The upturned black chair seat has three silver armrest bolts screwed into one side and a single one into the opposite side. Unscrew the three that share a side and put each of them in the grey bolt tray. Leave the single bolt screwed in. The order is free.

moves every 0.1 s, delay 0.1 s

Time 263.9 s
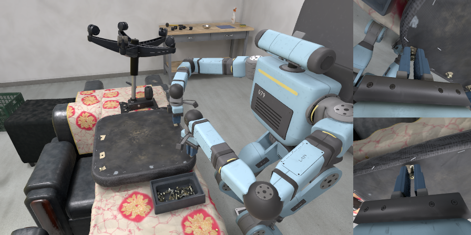C532 R500665501500600500541500409011e522620598 L516666439500600500416500555011e558631348

R500498500500442500500 L500498500500442500500
R500498500500447500500 L500498500500447500500
R500498500500467500500 L500498500500467500500
hold
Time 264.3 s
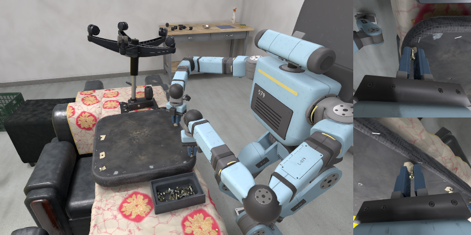C532 R500665501500600500591500459011e521617598 L516666439500600500401500485011e558635349

hold
hold
R500499500500504500510 L500499500500504500510
R500500500500511500500 L500500500500511500500
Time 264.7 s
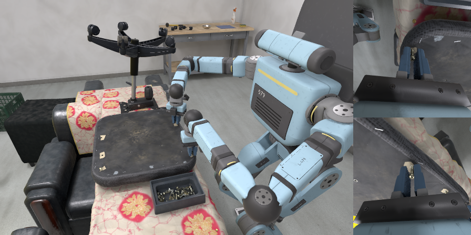C532 R500665501500600500591500458018e521617598 L516666439500600500401500487013e558635349

R500501500500529500500 L500501500500529500500
R500501500500548500500 L500501500500548500500
R500500500500556500500 L500500500500556500500
R500500500500557500500 L500500500500557500500
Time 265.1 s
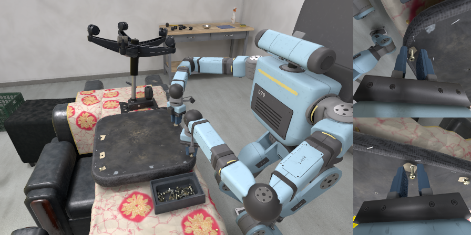C532 R500665501500600500548500412021e521619598 L516666439500600500412500548021e558631348

R500501500500557500500e501503502 L500500500500557500500
R500500500500557500500 L500500500500557500500
R500500500500557500500 L500500500500557500500
R500500500500557500500 L501500500500557500500
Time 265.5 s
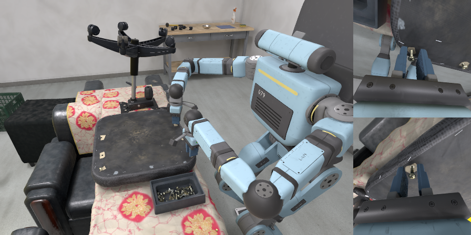C532 R500665501500600500462500407021e522621598 L516666439500600500482500598021e557627348

R500500500500557500500 L500500500500557500500
R500500500500557500500 L500500500500557500500
R500500500500556500500e501503501 L500500499500557499500
R501500500500557500500 L500500499500557499500
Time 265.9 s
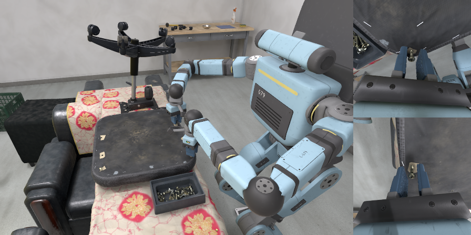C532 R500665501500600500404500470021e522623598 L516667439500600500565500576021e556623347

R501500500500557500500 L500500500501557500500
R500500500500557500500 L500500500501557500500
R499500500500557500500 L500499500500557500500
R500501500500557500500e500503498 L500500500500556500500
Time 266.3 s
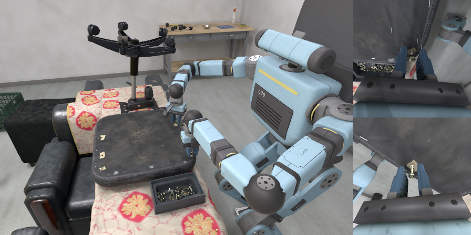C532 R500665501500600500417500556021e523626598 L516666438500600500600500497021e556620347

R500500500500557500500 L500500500500557500500
R500499500500557500500 L500500500500557500500
R500500500500557500500 L500500500500557500500
R500501500500556500500 L500500500500557500500
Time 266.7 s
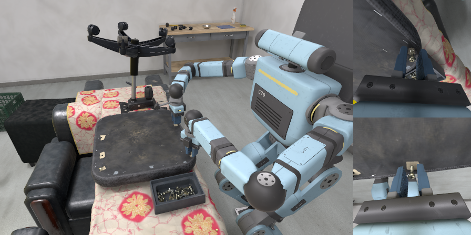C532 R500665501500600500491500600021e523629598 L516667439500600500561500421021e556618346

R500501500500557500500 L500500500500557500500
R500500500500557500500e500504498 L500500500500556500500e500491500
R501500500500557499500 L500500500500556500500
R500499500500557499500 L500499500500557500500
